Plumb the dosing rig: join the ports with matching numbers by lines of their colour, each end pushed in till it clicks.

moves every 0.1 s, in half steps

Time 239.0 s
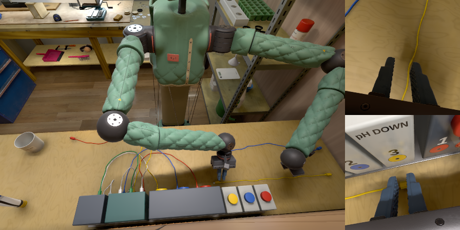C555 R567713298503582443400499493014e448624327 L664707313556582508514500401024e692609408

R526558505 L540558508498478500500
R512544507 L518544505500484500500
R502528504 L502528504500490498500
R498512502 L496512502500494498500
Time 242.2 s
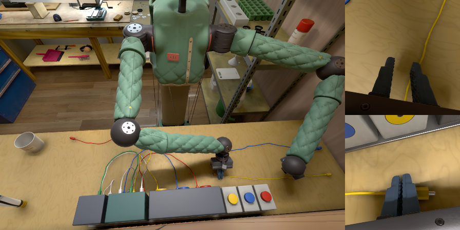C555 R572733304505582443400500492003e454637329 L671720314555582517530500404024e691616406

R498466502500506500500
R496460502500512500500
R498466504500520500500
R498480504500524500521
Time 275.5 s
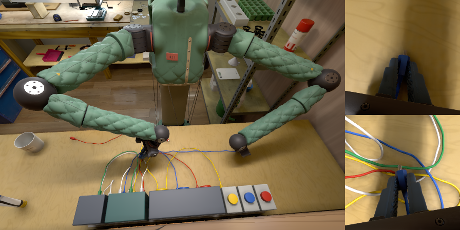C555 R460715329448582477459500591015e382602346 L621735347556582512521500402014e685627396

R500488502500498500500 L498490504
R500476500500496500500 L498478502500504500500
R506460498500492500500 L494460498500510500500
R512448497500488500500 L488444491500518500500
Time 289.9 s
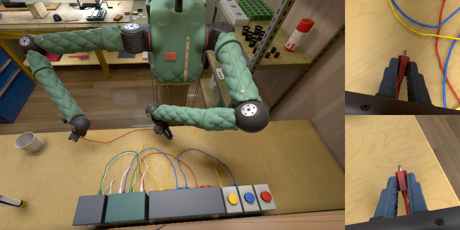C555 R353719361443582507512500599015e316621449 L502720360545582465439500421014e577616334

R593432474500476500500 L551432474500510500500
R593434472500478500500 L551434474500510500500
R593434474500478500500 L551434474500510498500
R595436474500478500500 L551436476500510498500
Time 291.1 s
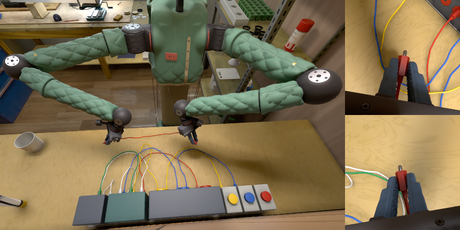C555 R414697342446581478462500593015e331615398 L534698343535582455422500438014e620588346

R614496469500474500500 L561496473500512500500e565484533
R616496467500472500500 L563496471500514500500e568482537
R614498469500472498500 L563496471498514500500e568486539
R616498469500472498500 L563498471498512500500e576506542
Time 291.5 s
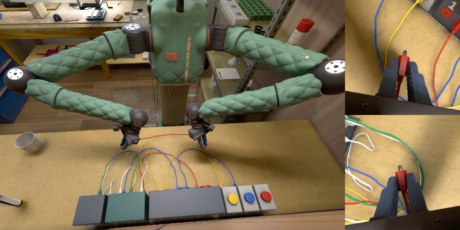C555 R436697335452582468445500583015e346614377 L546698336531582452416500446014e634584354

R616498467500472500500 L563498471500512500500e594532548
R616496467500472500500 L561498471500514500500e598546553
R618498468500472500500 L564498469500514500500e599554559
R614496467500474500500 L561498471498512500500e583538556
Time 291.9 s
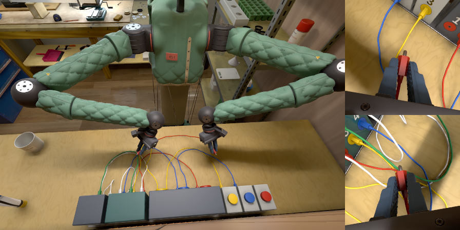C555 R463698326459582459428499570015e363614359 L561698329526582449411500455014e654591365

R614498467500472500500 L561498471498512500500
R614498467500472498500 L559498471500514500500e569528559
R614498469498472498500 L559496471500514500500e571532563
R612496469498472500500 L561498471500512500500e559524559
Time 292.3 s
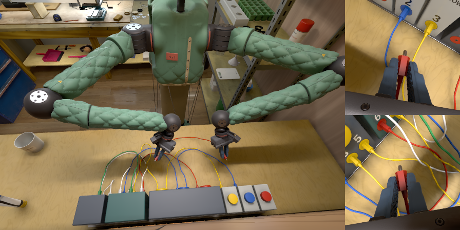C555 R487698319468582452416500554015e382614346 L573698322521582447407500463014e670596378

R614496467500472500500 L559498471498514500500e555528559
R612498467500472498500 L559498471500514500500e557538563
R612498467500472498500 L561498471500514500500
R608504467500472500500 L558500469498512500500
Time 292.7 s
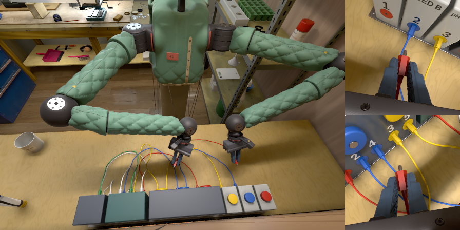C555 R507698313477582447408499539015e400613337 L585698316516582446404500471014e682601392

R606510465500472500500 L556508469498512500500
R602526463500474498500 L552522466500512500500e528534537
R596538463500476498500 L552534464500512500500e523546531
R592552460500476498500 L550548464500512500500
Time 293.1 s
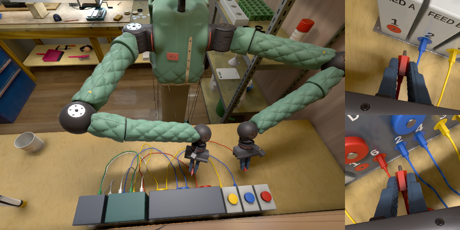C555 R532704304488582444402499519015e417616331 L598704308511582444402500481014e688607401

R588558460498476498500 L548554462498512500500
R576562462498476498500 L540558464498510500500
R562564467500476500500 L531562469500510500500
R539556474500478500500 L521554477500510500500e493534486
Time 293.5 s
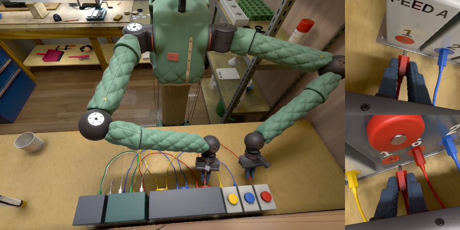C555 R546715296497582443400499505015e430623329 L605715301507582443401500487014e689612403

R521548483500480498500e520526499 L513546485500510500500e496542492
R504534492500486498500 L504532492500508500500e494538492
R500520496500490500500 L498520498e493524488
R498508500 Le491506484
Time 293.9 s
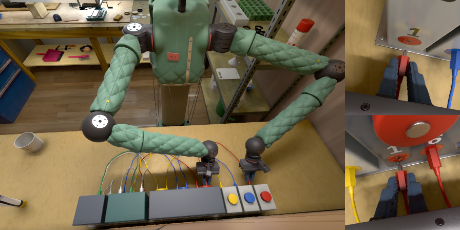C555 R549724293503582443400499493015e432626329 L607724298504582443400500492014e690618403

L498500502
hold
hold
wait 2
R496498504 L496496502
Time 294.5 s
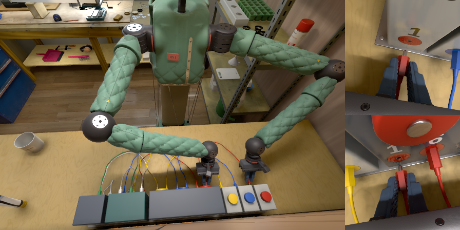C555 R549724293503582443400499493015e432626329 L608724298504582443400499492014e690618403

R492498506 L492496504
hold
hold
hold
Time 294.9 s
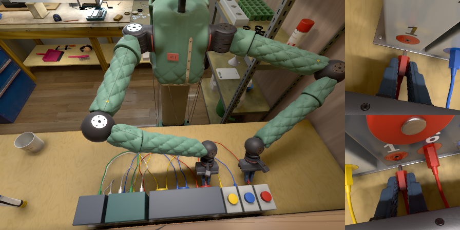C555 R549724294503582443400499493015e431626329 L607724298504582443400500492014e689618402

R500494498500500498500 L498496496
R502492492500498498500 L499494488500502498500
R501494488 L499494486
R498496490 L499494488
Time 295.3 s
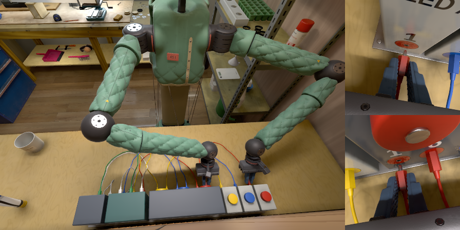C555 R549724292504582443400500492015e431626329 L607723296504582443400500493014e689618401

R498496492 L498496490
R498496490 L498496490
R499496488 L498496490
R499496486 L499496486
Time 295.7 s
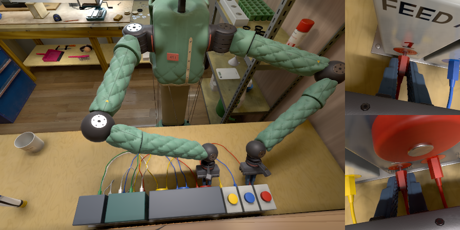C555 R549723290504582443400500492015e431626329 L607723294504582443400500493014e688618400

R499496484498500500500 L499496482
R499496480496500498500 L499496480498500500500
R499496478494500498500 L499496478496500500500
R499496476 L499496478494500500500
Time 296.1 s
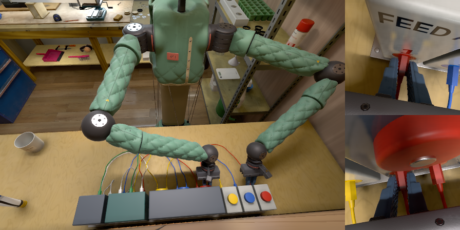C555 R549723288505582443400500492015e431626329 L607723292504583444400500493014e687618398

R501496476494500500500 L501496476
L501496478
R501496482 L501496484496500500500
R501496488496500498500 L498496490
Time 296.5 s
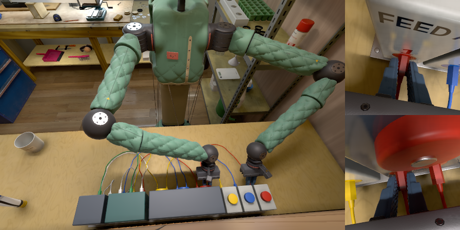C555 R549723288505582443400500492015e432627329 L607723292504582443400500494014e686618397

R498496496498500498500 L498496496498500500500
R498496500 L498496500
R498496502 L498496504500500500500
R498496504 L498496506
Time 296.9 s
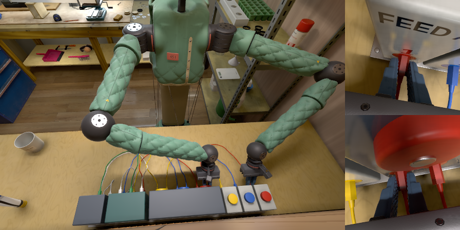C555 R549723288505582443400500492015e431626329 L607723292504583444400500494014e687618398

R498496504500500500500
hold
hold
hold
hold
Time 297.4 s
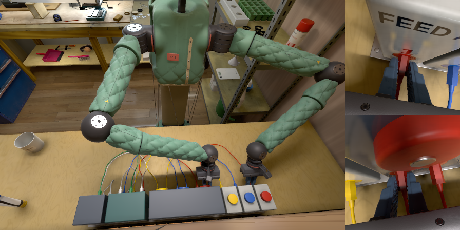C555 R549723288505582443400500492015e431626329 L607723292504582443400500493014e687618399

R498496506
R498496508
hold
hold
R500496508500500500510 L498496506500500500510
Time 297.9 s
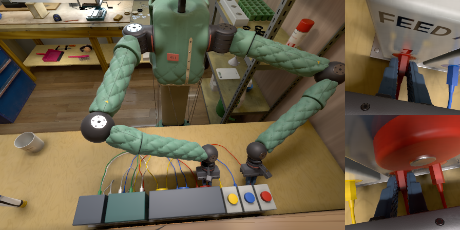C555 R549723288505582443400500492015e431626329 L607723292504582443400500494014e688618399

hold
hold
hold
R496494504 L496494504
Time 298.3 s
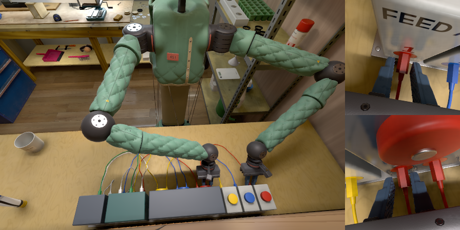C555 R550723289505582443400500492025e431626329 L607723293504582443400500493024e688618400

R496488508 L496488508
R493474520 L493474520
R488458533 L490458536
R476446551 L478446551
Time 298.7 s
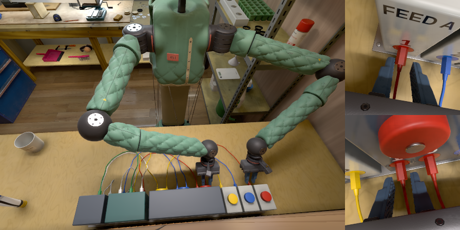C555 R548718293505582443400500492025e429623329 L606717297504582443400500494024e689616402

R457444564 L461444564
R437448569500502500500 L443450569e496486496
R423458566 L433458569e491484484
R417466566 L427464567
